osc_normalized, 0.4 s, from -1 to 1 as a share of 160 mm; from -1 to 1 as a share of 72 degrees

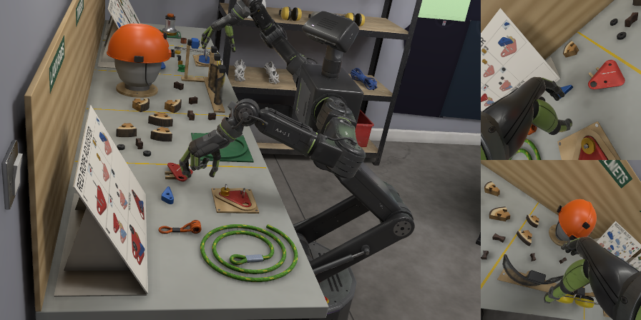R 395 -304 1080, 0 1 -100, 100 -9 0, 96, tips 15 -12 123, 21 106 124, 4 106 125, -13 107 122, -28 104 102. L 472 471 930, 0 -2 -100, -100 -7 0, 50, tips 15 -14 124, 23 -80 126, 6 -79 125, -10 -40 66, -21 -39 60. Base. Camera 570 1849 1659, -13 -89 -44, -99 9 12

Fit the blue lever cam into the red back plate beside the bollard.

[-0.006, 0.002, 0.003, 0.000, 0.000, 0.000, -1.00, 0.000, 0.000, 0.000, 0.000, 0.000, 0.000, 0.000, 0.000, 0.000, 0.000, 0.000, 0.000, 0.000, 0.000, 0.000, 0.190, 0.056, 0.022, -0.001, -0.001, 0.052, -0.05, 0.000, 0.000, 0.000, 0.000, 0.000, 0.000, 0.000, 0.000, 0.000, 0.000, 0.000, 0.000, 0.000, 0.000, 0.000, 0.000, 0.000, 0.000]
